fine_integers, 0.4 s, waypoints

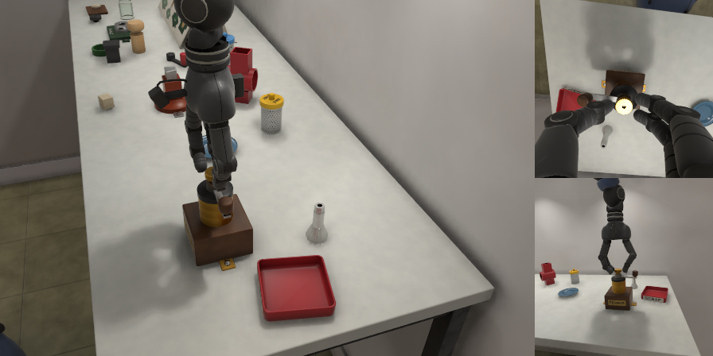R 681 -483 159, 0 0 -100, 18 98 0, 33, tips 0 -28 176, 15 27 178, -15 28 178. Base. Camera 408 -1071 618, 43 68 -59, 85 -53 2
68118,-48306,15946,2808,31259,69,3344,0,-2840,17614,1517,2750,17802,-1517,2758,17810,0,0,0

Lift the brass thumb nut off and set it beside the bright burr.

68080,-48330,15879,2801,31260,81,2462,0,-2440,17614,1517,2224,17801,-1517,2233,17809,16,6,2
